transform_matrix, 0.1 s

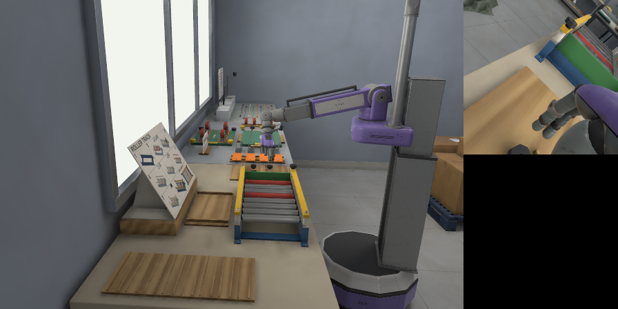R 553 265 65, 1 0 -100, -36 93 -1, 43, tips 15 19 122, 24 77 123, 7 77 123, -9 31 78, -18 32 70. Base. Camera 209 2024 633, 29 -91 -29, -95 -31 1
matrix: -0.931 -0.364 0.006 0.553 -0.364 0.931 -0.003 0.265 -0.005 -0.005 -1.000 0.065; gripper: 0.043; thumb: 0.015 0.019 0.122; index: 0.024 0.077 0.123; middle: 0.007 0.077 0.123; ring: -0.009 0.031 0.078; little: -0.018 0.032 0.070
base: 0.000 0.000 0.000

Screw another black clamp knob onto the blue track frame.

matrix: -0.932 -0.364 0.006 0.554 -0.364 0.932 -0.003 0.264 -0.004 -0.005 -1.000 0.049; index: 0.024 0.075 0.123
